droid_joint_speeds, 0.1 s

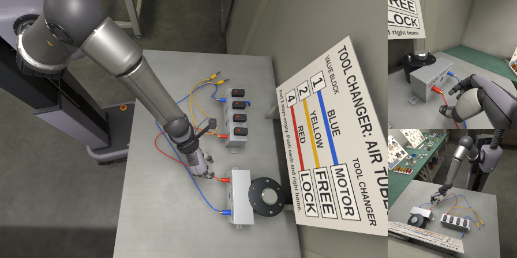R joints 143 22 -32 106 54 21 18, 454 -522 90, 55 -12 -83, -21 -98 0, 16, tips 12 19 104, 12 59 105, 5 37 61, -9 33 55. Torso joints 755. Base. Camera 342 -598 705, 14 33 -93, 97 -25 5

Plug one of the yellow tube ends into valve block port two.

[-0.01, -0.34, 0.55, 0.39, 0.08, 0.37, 0.22, 0.82, 0.000, 0.000, 0.000, 0.000, 0.000, 0.000, 0.000, 0.000, 0.000, 0.000, 0.000, 0.000, 0.000, 0.000, 0.000, 0.00]
